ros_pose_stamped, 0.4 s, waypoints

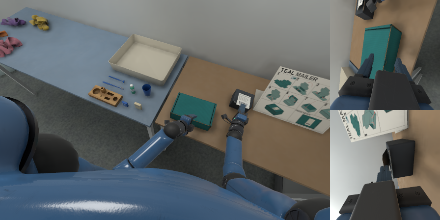R 646 -350 894, 97 -24 -3, -3 1 -100, 0. L 469 -60 909, 61 -43 -66, -70 10 -71, 62. Base. Camera 95 14 1671, 48 11 -87, 22 -98 0
right_pose: {position: {x: 0.6462, y: -0.3498, z: 0.8942}, orientation: {x: -0.443, y: 0.567, z: -0.548, w: 0.427}}
right_gripper: {position: 0.0004}
left_pose: {position: {x: 0.4688, y: -0.0602, z: 0.9094}, orientation: {x: -0.547, y: 0.730, z: -0.390, w: 0.126}}
left_gripper: {position: 0.0618}
base: {forward: 0.0000, left: 0.0000, turn_left: 0.000}

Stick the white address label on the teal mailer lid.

right_pose: {position: {x: 0.6370, y: -0.3477, z: 0.9324}, orientation: {x: -0.443, y: 0.566, z: -0.548, w: 0.426}}
right_gripper: {position: 0.0000}
left_pose: {position: {x: 0.4685, y: -0.0601, z: 0.9096}, orientation: {x: -0.547, y: 0.730, z: -0.390, w: 0.126}}
base: {forward: 0.0000, left: 0.0001, turn_left: 0.000}
